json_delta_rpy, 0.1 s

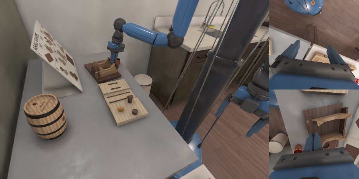R 325 -480 82, 21 -2 -98, 98 -5 21, 6. L 283 224 158, 12 0 -99, -3 100 0, 94. Base. Camera 763 213 515, -54 -56 -63, -77 63 9

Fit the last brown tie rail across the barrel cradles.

{"right": {"position": {"x": 0.1, "y": -0.3, "z": -2.2}, "rotation": {"roll": 0.1, "pitch": 0.8, "yaw": 0.0}, "grip": 0.00}}
